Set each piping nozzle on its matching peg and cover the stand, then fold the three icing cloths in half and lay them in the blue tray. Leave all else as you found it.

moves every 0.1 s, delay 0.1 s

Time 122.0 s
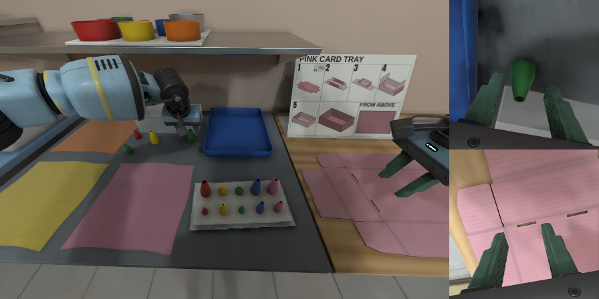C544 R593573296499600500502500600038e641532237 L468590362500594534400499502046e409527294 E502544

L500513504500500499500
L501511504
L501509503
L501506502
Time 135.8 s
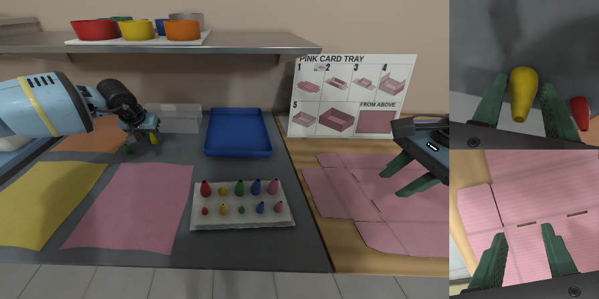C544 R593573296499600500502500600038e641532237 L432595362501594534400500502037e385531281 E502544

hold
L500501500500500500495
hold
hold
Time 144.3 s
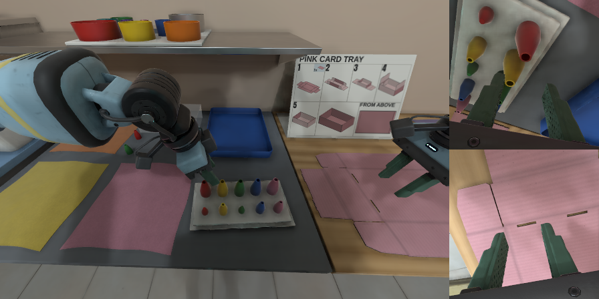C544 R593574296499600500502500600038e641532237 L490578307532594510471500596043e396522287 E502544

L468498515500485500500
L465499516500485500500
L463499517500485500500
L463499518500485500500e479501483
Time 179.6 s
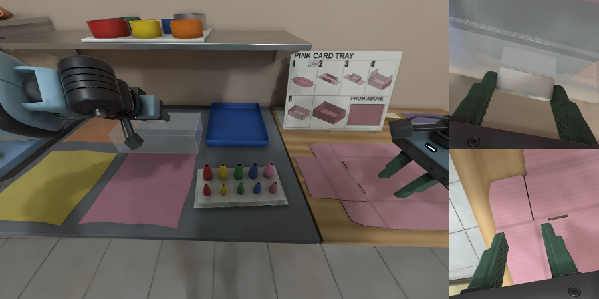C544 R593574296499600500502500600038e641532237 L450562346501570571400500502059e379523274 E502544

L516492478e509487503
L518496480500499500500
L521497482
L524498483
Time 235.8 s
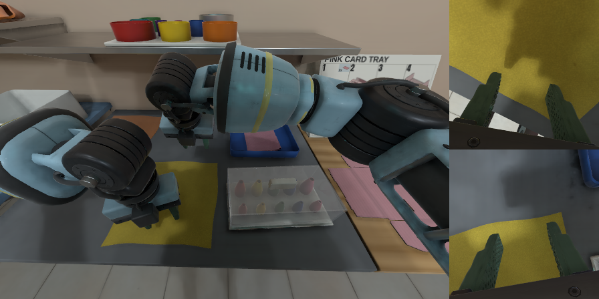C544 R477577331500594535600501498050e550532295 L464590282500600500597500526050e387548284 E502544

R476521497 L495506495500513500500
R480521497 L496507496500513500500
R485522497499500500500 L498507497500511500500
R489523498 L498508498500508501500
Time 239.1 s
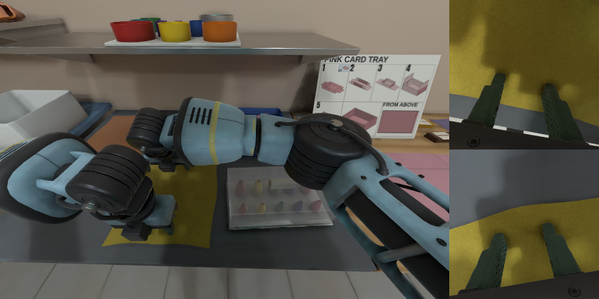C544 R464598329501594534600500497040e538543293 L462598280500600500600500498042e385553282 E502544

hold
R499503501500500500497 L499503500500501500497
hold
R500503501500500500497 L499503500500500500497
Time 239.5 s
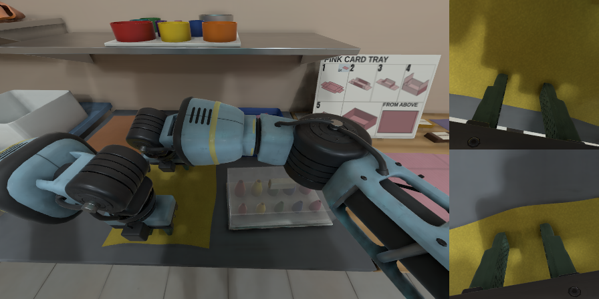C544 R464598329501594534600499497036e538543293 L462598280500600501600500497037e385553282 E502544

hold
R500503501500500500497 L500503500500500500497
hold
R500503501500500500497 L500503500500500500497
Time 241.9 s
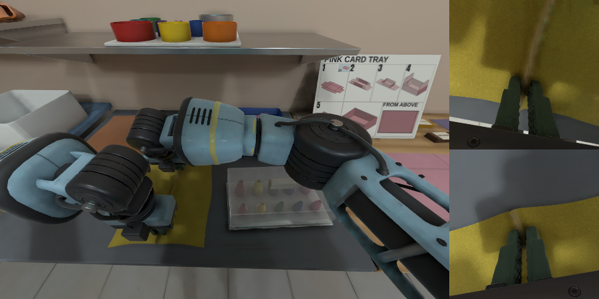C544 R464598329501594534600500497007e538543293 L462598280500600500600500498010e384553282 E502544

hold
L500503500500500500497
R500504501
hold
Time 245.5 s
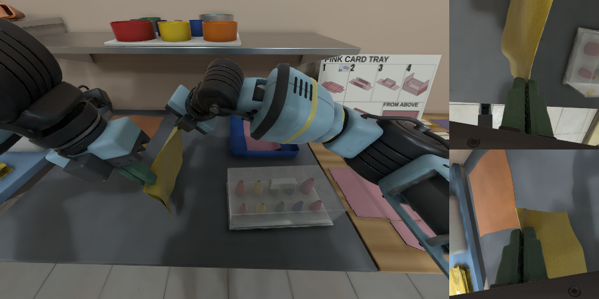C544 R467563343439564547571570497002e573548296 L465563294531594513595469498002e377542275 E502544

R507500528502502510500 L507499527503499490500
R507500528502502510500 L507499528503498489500
R508500528502502511500 L507499528504498489500e497508496
R509499527503502510500 L508500526504498490500e499507498
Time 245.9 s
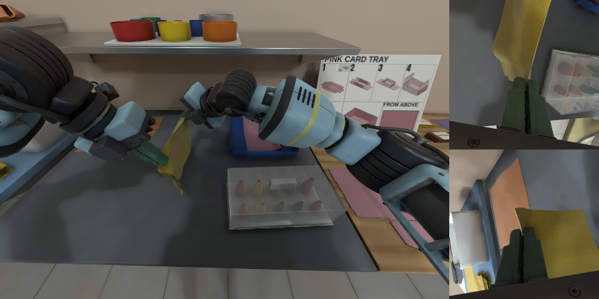C544 R470563355431552551559581497002e575554295 L468563306545587518589454498002e376546274 E502544

R509499525502502508500 L509500524503498491500e502508501
R508500524501502505500 L508500524502499492500e504508503
R508500525502501503500 L508500525502499493500e506507505
R507501526501501503500 L508500525502498493500e506506505
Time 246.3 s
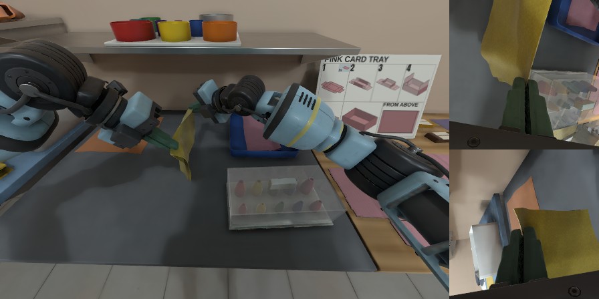C544 R474563366428543554550586498002e575556294 L472563317555580522583444498002e377550275 E502544

R508501527501502503500 L509500526502498494500
R509500527501502503500 L510500526502498494500
R510501526501502502500 L510500526502498493500
R510501526501502502500 L510500525502499493500
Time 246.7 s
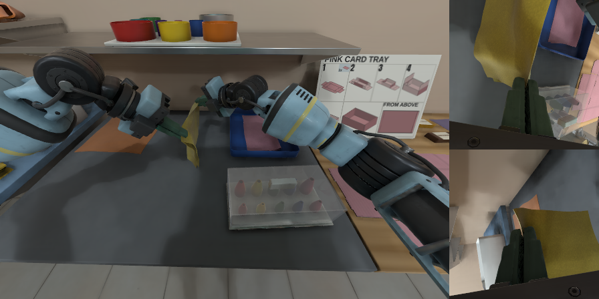C544 R477563378427539556546589498002e571556295 L476563329562574526577436499002e381553278 E502544

R510500525501502503500 L510500524501499494500
R510500524501502503500 L511500523501498494500
R511501523501502502500 L512500521502498493500
R511500521501501502500 L512500519502498493500
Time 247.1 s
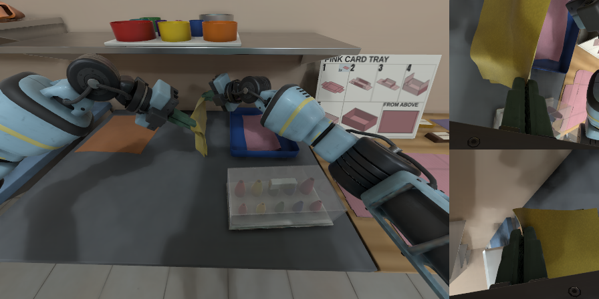C544 R482563388427536558543590498002e566556295 L481563340568567529570429499002e386556282 E502544

R512500518501502503500 L513500517502499493500
R513501516501502503500 L514499515502499494500
R515501513 L515500511501499495500
R515500511501501501500 L516500509500499496500
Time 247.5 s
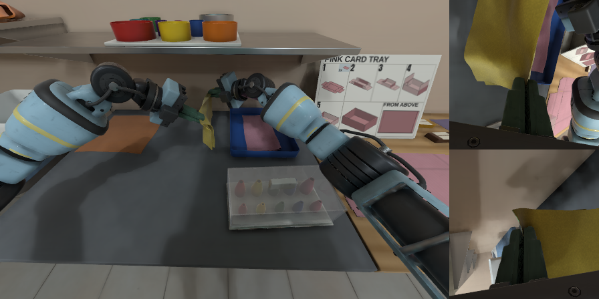C544 R487563396426532559540592499002e563556295 L486563347573560532564423499002e390559284 E502544

R517499510 L518500508500499497500
R519500508500501499500 L520500507500500498500
R522500508 L523500506500500498500
R524501508 L525500506500500498500
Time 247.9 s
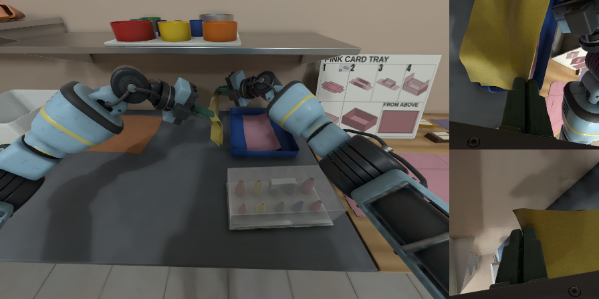C544 R495563400427532560540592499002e564555296 L494563351575557533560420499002e397560288 E502544

R525501506501501500500 L526500505
R526501505 L527500503500500499500
R524501503 L526500502500500498500
R521500502500501499500 L523500501
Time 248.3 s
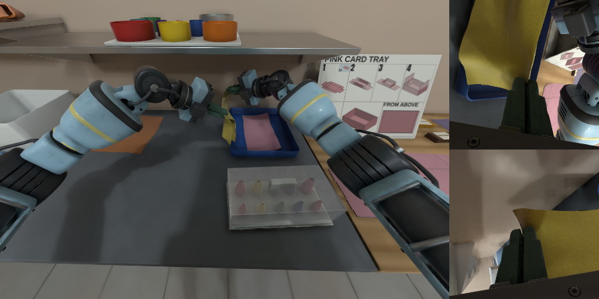C544 R506563402428532561540592499002e569556295 L505563354576555533559419499002e405560292 E502544

R516501502 L517500500
R511500501 L512499499
L506500499500500499500
R501500500
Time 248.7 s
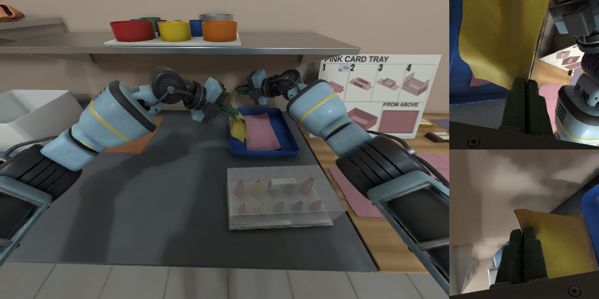C544 R513564403428533562541591499002e572556295 L512563354577555533558419499002e409560294 E502544

hold
L500499499
hold
hold
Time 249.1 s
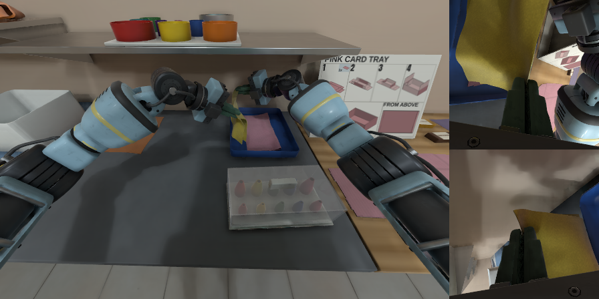C544 R513564403428533562541591499002e572556295 L512563354577554533557418499002e409560294 E502544

hold
hold
hold
hold
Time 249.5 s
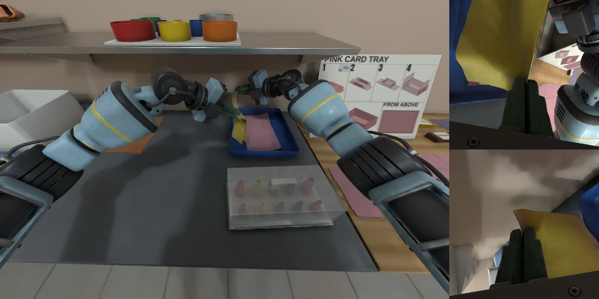C544 R513564403428533562541591499002e572556295 L512563354577554533558418499002e409560294 E502544

hold
hold
hold
hold
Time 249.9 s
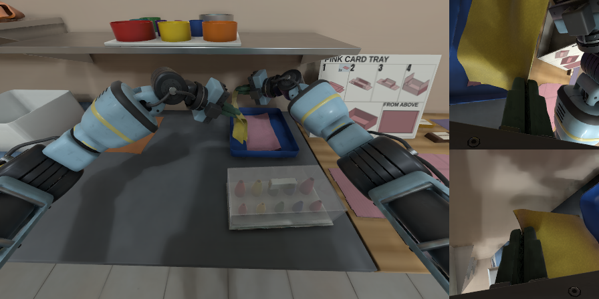C544 R513564403428533562541591499002e572556295 L512563354577554533558418499002e409560294 E502544

hold
hold
hold
R503500501500500499500 L503500500
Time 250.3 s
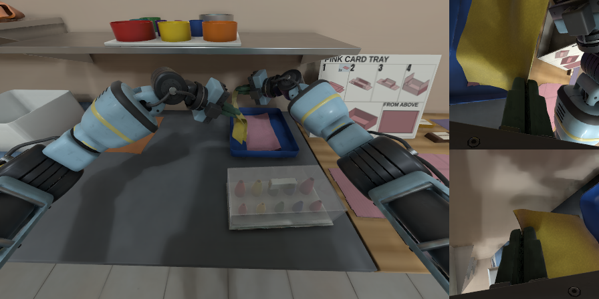C544 R513564403428533562541591499002e572556295 L512563354577554533558418499002e409560294 E502544

R507500501500500498500 L507501499500501501500
R511501500500500497500 L511501499500501502500
R513503500500500495500 L514502499500500503500
R515504500500500494500 L516504498500500503500
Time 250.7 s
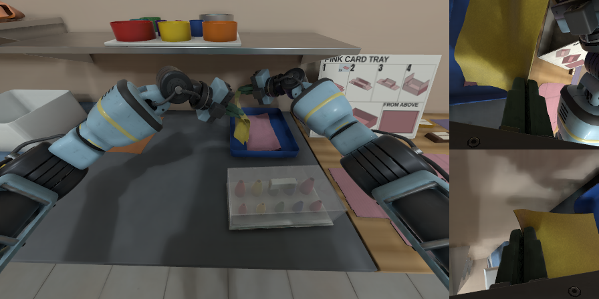C544 R517564402430536561545589499002e574555295 L516564353576556532560420499002e413559295 E502544

R516505500500500493500 L516506499500500503500
R515507500500500492500 L515507499500500505500
R515509500500500490500 L514509499500500506500
R514511501500500490500 L514511499500501506500
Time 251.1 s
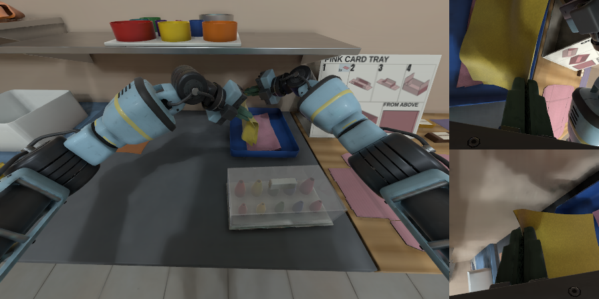C544 R524567402434545561556583499002e577553294 L523567353572561532565424499002e420557297 E502544

R513513501500501490500 L514513499500501507500
R513515500500501490500 L512515500500500507500
R513516500500500490500 L512515499500500507500
R512517500500500490500 L512516499500500507500
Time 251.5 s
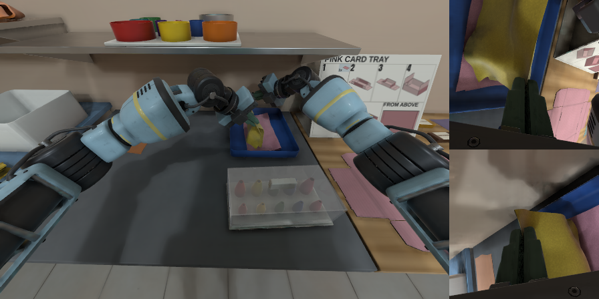C544 R529573402442554561567574499002e579553294 L529573353566568532572431498002e427556299 E502544

R511516500500500490500 L512516499499500507500
R512515501500500489500 L512515499499501507500
R512514501500500489500 L512513499500501507500
R511513500500501489500 L512513499500500507500
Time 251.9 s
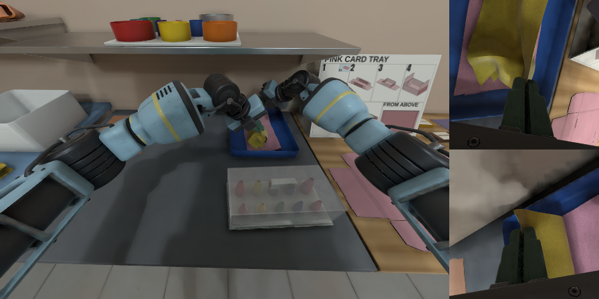C544 R534580402451563561578562499002e579552294 L534579353559575531579439498002e435554299 E502544

R512511500500501488500 L512512499500500507500
R512511501500500488500 L512512499500500507500
R511512501500500487500 L512512499500500507500
R511512500500500487500 L512512499501500507500
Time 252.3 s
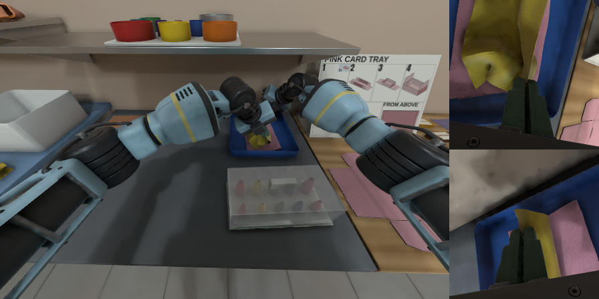C544 R540585402464571561588547499002e579551294 L539585353551580531585447498002e443553299 E502544

R511511500500500488500 L511511499501500507500
R511511500500501488500 L511511499500500507500
R510510501500501488500 L511511499500500507500
R509509501500500489500 L510509499500500507500
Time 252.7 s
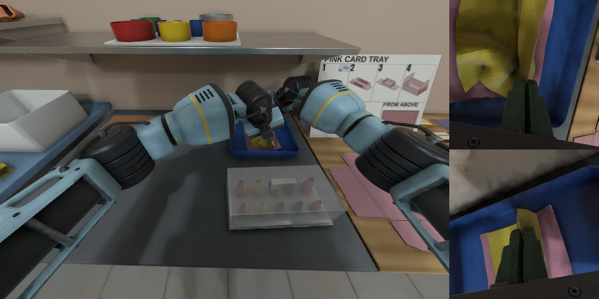C544 R545590402478576561596530498002e578550295 L544589353543585532590456498002e453551298 E502544

R508508500500500490500 L508508499500500506500
R506506500500500493500 L507506499500500504500
R504504500500500495500 L505504500500500503500
hold
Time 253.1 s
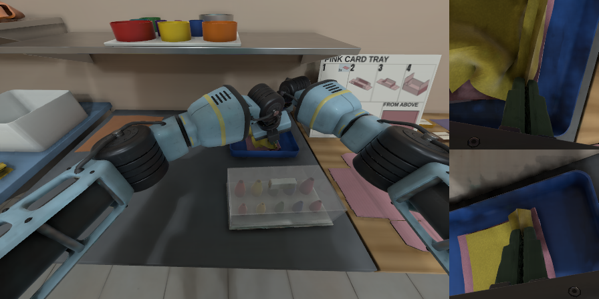C544 R548592402487579560598518498002e577550295 L547592353537587532592462498002e460550296 E502544

hold
hold
R499499501500500502500 L499498499500500499500
R498496501500500505500 L498496499499501496500
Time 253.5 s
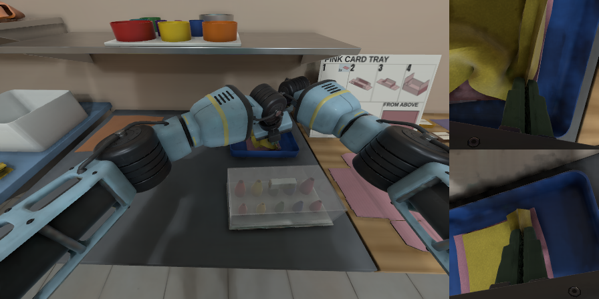C544 R547592402486579560598519498002e577550295 L547592353537587532592462498002e459550296 E502544

R496494500501500507500 L496494500498501494500
R495493500501500509500 L495492499498501492500
R494491500500500511500 L493490499498502491500
R492489500500500513500 L492489500497502490500
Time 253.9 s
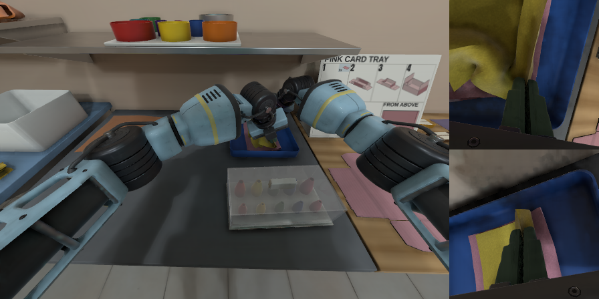C544 R545589402476576560595532498002e579550294 L545589352547583528587451497002e452552298 E502544

R492488500501500513500 L491488500497502490500
R492488500501500513500 L491488499497502490500
R491488500500500513500 L491488499497502490500
R490488500500500513500 L491489500497502489500
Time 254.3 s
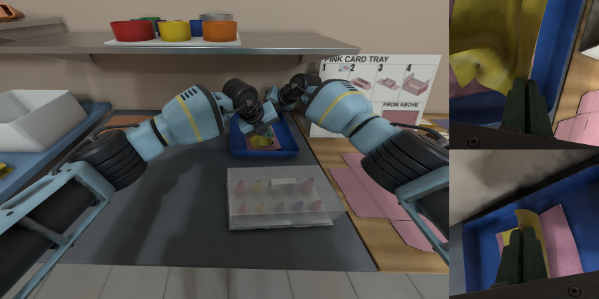C544 R541583402461569561587550498002e582551294 L541583352560576523579439498002e443555299 E502544

R490488500500500512500 L490488500497502489500
R490488500501500512500 L489488500497502490500
R489487500501500512500 L489487500498502490500
R489486500500499512500 L489486499499502490500
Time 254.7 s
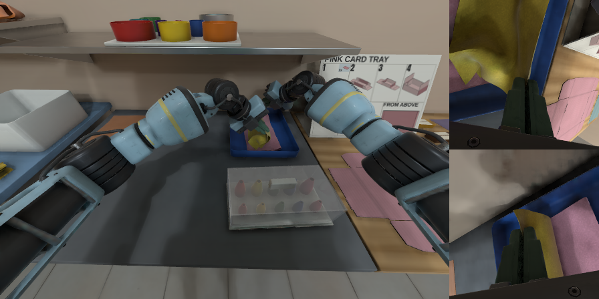C544 R537578402449561561576565499002e583553293 L536578352572567518568427498002e435559298 E502544

R487485500500499512500 L488485499499502491500
R486485500500500512500 L487485499498502491500
R486485500500500512500 L487486500498502491500
R486486500500499512500 L486486500499502491500
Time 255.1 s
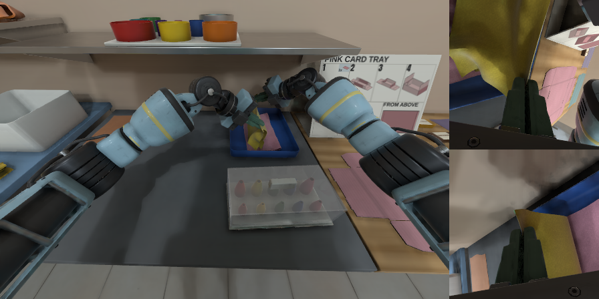C544 R531571402439550561563578499002e581554294 L530571352581556514557418499002e428563297 E502544

R486488499500499512500 L485488500499502491500
R486490500500500512500 L485490500499502491500
R486492500500500509500 L485492500499501493500
R487493500500499506500 L484493500499501495500
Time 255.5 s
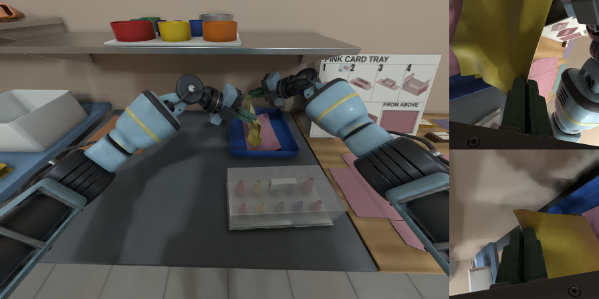C544 R525567401431540560549587499002e579556294 L524566352588546512547412499002e422566295 E502544

R487493500500499505500 L483493500499501496500
R487494500500499504500 L483495500499501497500
R489497500499499504500 L484496500500500498500
R490497500499499504500 L486497500500500498500
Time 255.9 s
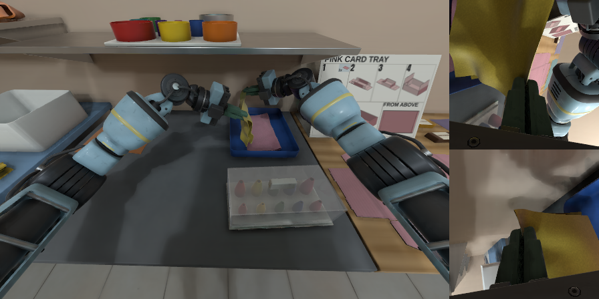C544 R519564401427535559543590499002e576555294 L516564352590542511542409499002e417568294 E502544

R493498500 L489499500500501498500
R495499500500500501500 L492499500
L496500500
hold
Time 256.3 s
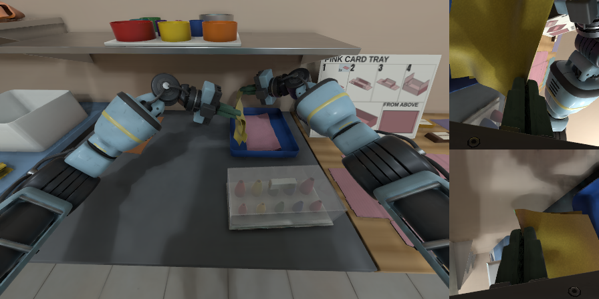C544 R517564401426534558541591499002e574555295 L513563352591541510541409499002e414569293 E502544

hold
hold
hold
hold
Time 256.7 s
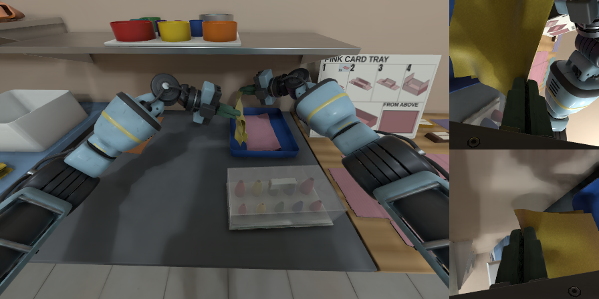C544 R517564401426534558541591499002e574555295 L513564352591541510541409499002e414569293 E502544

hold
hold
hold
hold
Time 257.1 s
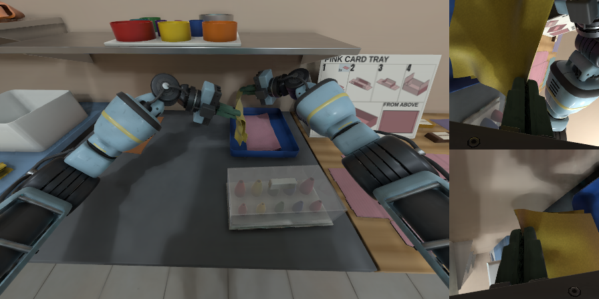C544 R517564401426534558541591499002e574555295 L513564352591541510541409499002e414569293 E502544

hold
hold
hold
hold
